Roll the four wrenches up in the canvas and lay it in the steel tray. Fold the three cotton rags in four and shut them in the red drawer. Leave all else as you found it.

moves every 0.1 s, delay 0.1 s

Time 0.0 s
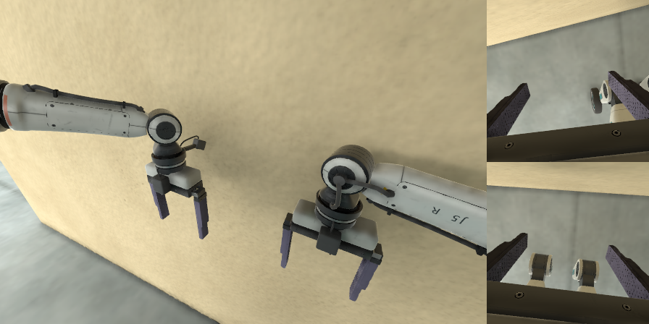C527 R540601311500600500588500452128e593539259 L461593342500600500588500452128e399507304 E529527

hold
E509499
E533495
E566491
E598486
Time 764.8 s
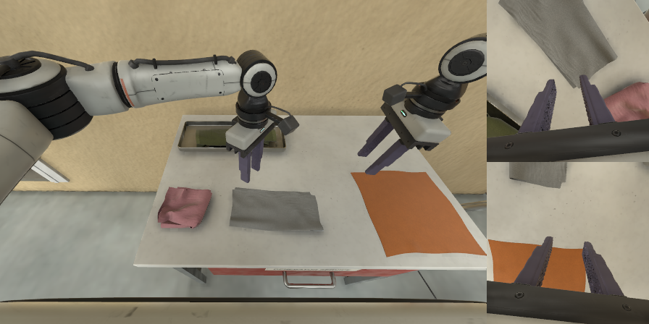C551 R583598326491600501504500600049e628520262 L506606324500600491442493419039e435535305 E500552

R494501496500489499500 L492498500501496499500
R493502496501486499500 L489497500501495499500
R492502495501484499500 L486497500501495499500
R491503494501484500500e498496502 L485496500501495499500
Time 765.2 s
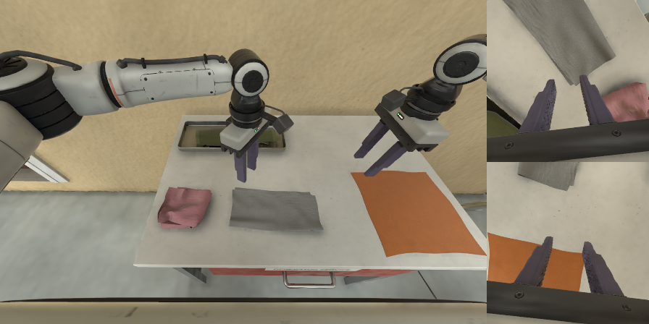C551 R580599324492600500486499599049e628521263 L502605324502600493447495416039e428535304 E500552

R490504494501483500500e499497501 L483495500501495499500
R489504494501483499500 L481495500501494499500
R489506493501483499500 L480495500500494499500
R489506493501483499500 L479495500500495499500
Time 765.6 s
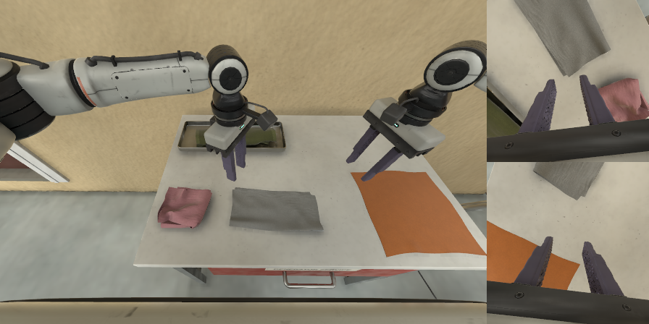C551 R575601321493600499461498592049e627520265 L494603324504600495454497411039e419534302 E500552

R489506493501483499500 L479495500501495499500e476495492
R488507493501483499500 L478494500501494499500e476493491
R488508492501483500500 L476494500501494499500
R488509492501483500497 L475494500501495499500
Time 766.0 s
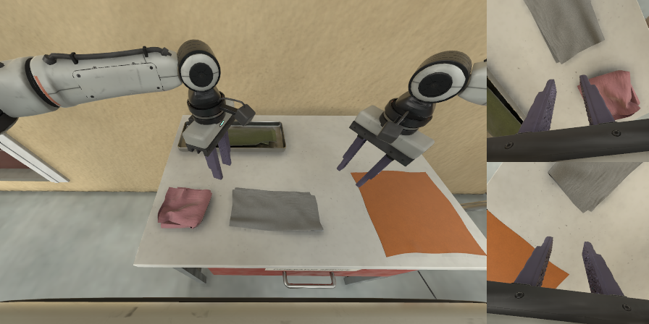C551 R570604318495600499439497579049e626521267 L484600324506600497462499408039e408532299 E500552

R488509493501483499500 L475493500501495499500
R487509493501483499500 L475493500501494499500
R487509493501484500500e495498507 L474493500501494499500
R487510492501484500500 L473492500501494499500
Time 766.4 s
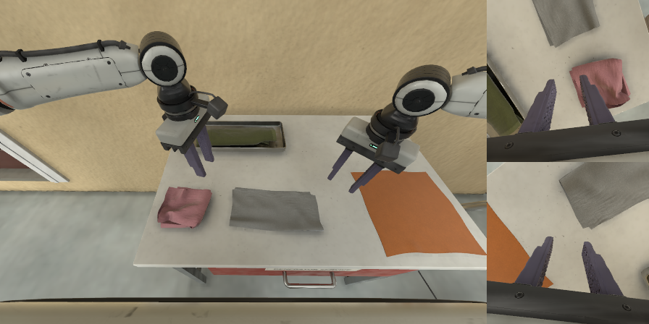C551 R565607315496600500420497560046e624521270 L473597324509600500470502405039e398531293 E500552

R487512492501483500500 L472492500501493498500
R487515491501483500500 L471492500501491497500
R486518491501483500500 L469491500501490497500
R485521491501483500500 L467490500502490497500
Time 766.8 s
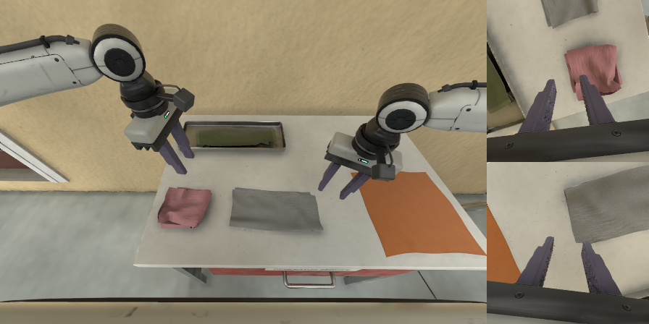C551 R559614311496600500408496538046e621523273 L461594324512599503482505402039e386531283 E500552

R485522492501484501500 L467490500502490497500
R486521492501486501500 L469490500501491497500
R489517494501488500500 L474492500501493497500
R492512495500491500500 L481495500501495498500e489496483
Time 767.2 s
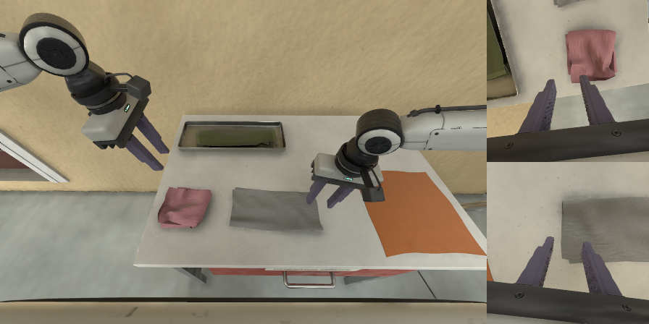C551 R553623308496600500401496516046e618527278 L447590324517598507496508400039e376531272 E500552

R496506497e496500504 L490498500
hold
hold
hold
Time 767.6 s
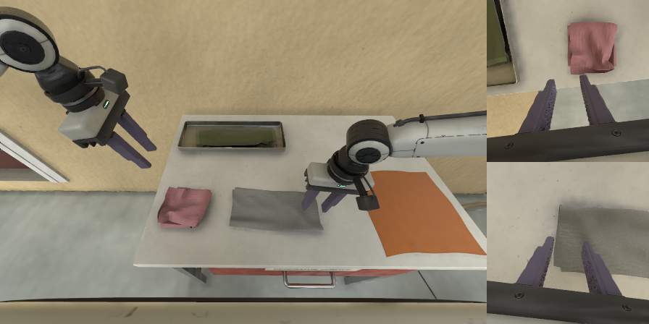C551 R551625307496600500401496510046e617527279 L443588324518598509499509400039e374530269 E500552

R500502501 L500500500
R500505501
R501507500
R501508500
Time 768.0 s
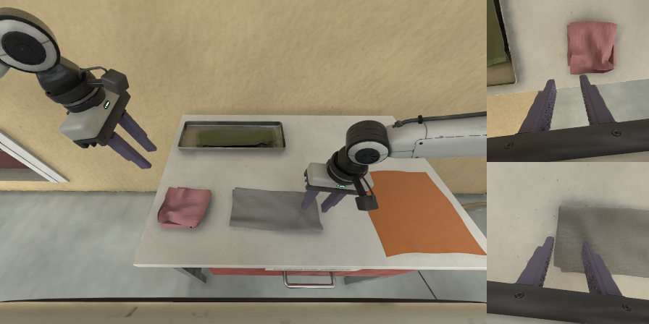C551 R551626307496600500401496510046e617527280 L443589324518598509499509400039e375530269 E500552

R501509501
R501509501
R501507500
R500505500
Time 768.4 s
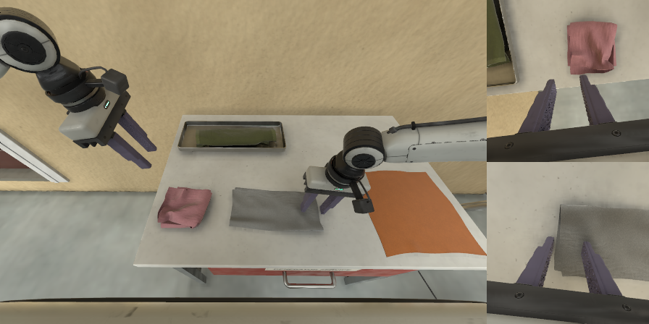C551 R552630307496600500401496510046e616529280 L443589324518598509499509400039e375530269 E500552

R500503500
hold
hold
R499503500500500501497
hold
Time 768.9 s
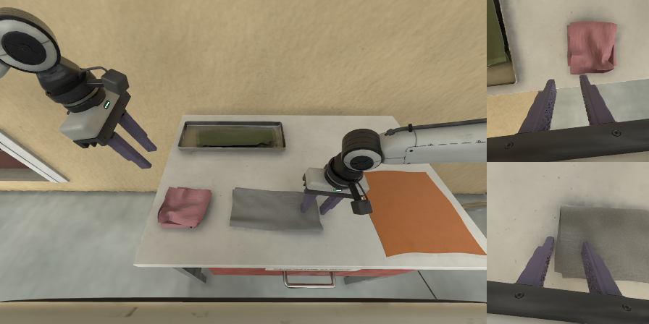C551 R552631307496600500401496510046e616530281 L443589324518598509499509400039e375530270 E500552

R498503500
R497503500
R495503500501500503490
R493502501501500503485
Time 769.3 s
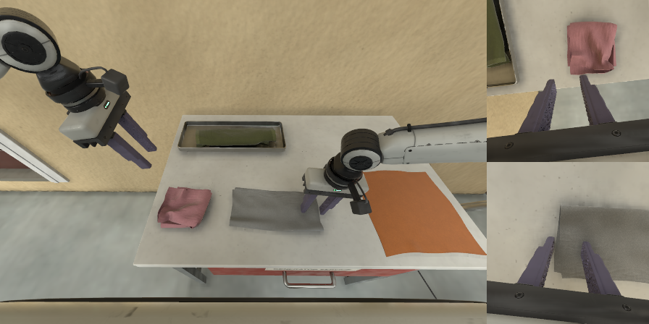C551 R552631307496600500401496510037e616529281 L443589324518598509499509400039e375530270 E500552

R494503500500500503500
R494503500500500503493
R493503500500500504500
R493503500500500504493
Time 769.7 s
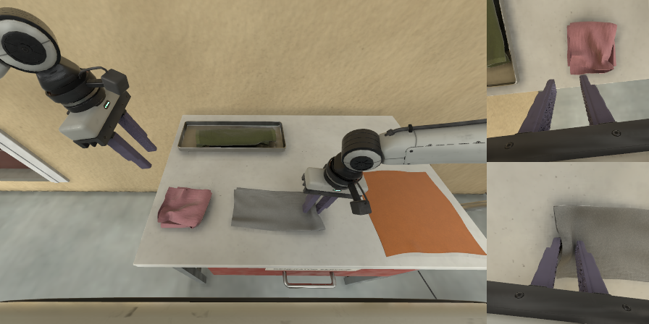C551 R551631307494600500401494510025e616530280 L443588324518598509499509400039e374530270 E500552

R492503500501500504500
R493503501501500505494
R492503501
R494503501500500505497
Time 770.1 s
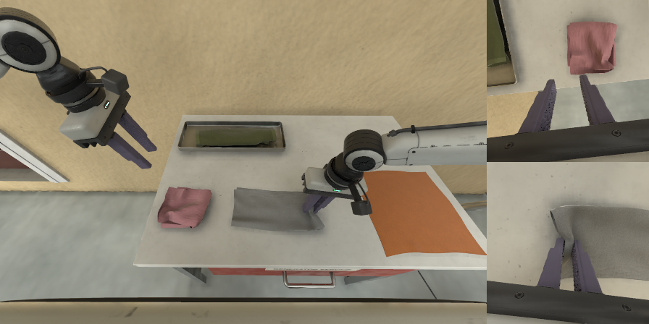C551 R550631308491600501401491510016e617530280 L443588324518598509499509400039e374530270 E500552

R493503501
R494503501501500504500
hold
hold
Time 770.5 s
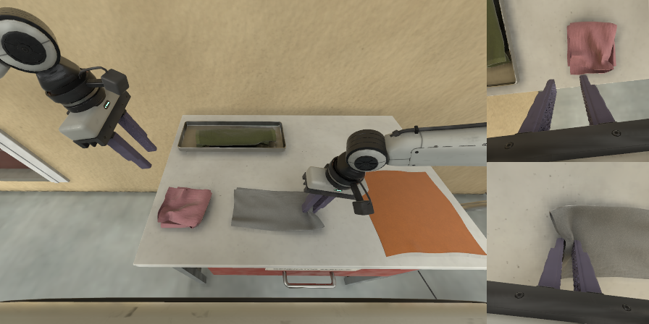C551 R549630308488599501401488510014e618531279 L443588324518598509499509400039e374530270 E500552

R493503501500500503493
R492502501500500503493
hold
R498502500
